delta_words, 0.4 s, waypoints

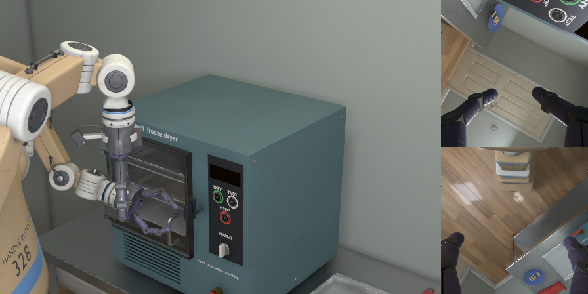R -189 616 1250, 0 100 0, -9 0 100, 126, tips 0 -74 146, 0 74 147. L -137 878 1653, 90 22 -38, 36 -86 37, 44, tips 0 31 146, 0 -29 147. Camera 2062, 0 38 92, 100 1 0

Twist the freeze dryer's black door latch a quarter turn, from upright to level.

R right 0 tipaway 0 L right 2 down 17 away 12 tipnear 17 ccw 19 tipright 8 open 1t500500501i500500500
